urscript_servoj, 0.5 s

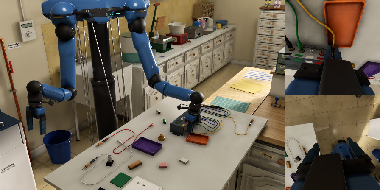R joints 34 4 120 0 -111 16, 407 -437 182, 18 -12 -98, -76 -64 -6, 94. L joints 27 19 74 1 -102 10, 474 409 40, -13 -9 -99, 59 -81 0, 11. Torso joints 808. Base. Camera 1769 -247 918, -88 25 -41, 29 96 -3
servoj([0.5988, 0.0685, 2.0977, 0.0002, -1.9441, 0.2810]) # right
rq_move(0) # right
servoj([0.4681, 0.3299, 1.2987, 0.0237, -1.7801, 0.1703]) # left
rq_move(226) # left
set_torso([0.808])
set_base([0.000, 0.000, 0.0000])

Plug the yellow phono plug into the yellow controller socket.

servoj([0.6066, 0.0662, 2.1005, 0.0045, -1.9437, 0.2754]) # right
servoj([0.4656, 0.3056, 1.3313, 0.0308, -1.8143, 0.1742]) # left
rq_move(254) # left
